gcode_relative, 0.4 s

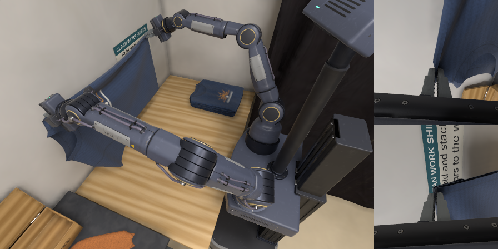R 746 -316 539, 90 0 -43, -43 0 -90, 4. L 746 313 540, 91 0 -43, -43 0 -91, 4. Base. Camera 138 555 980, 29 -61 -74, -92 -39 -5

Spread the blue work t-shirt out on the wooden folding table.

T1 G91 G1 X-12.5 Y-0.1 Z-8.0 A0.0 B0.0 C0.0 S2.0
T2 G91 G1 X-12.2 Y-0.2 Z-7.7 A0.0 B0.0 C0.0 S6.4
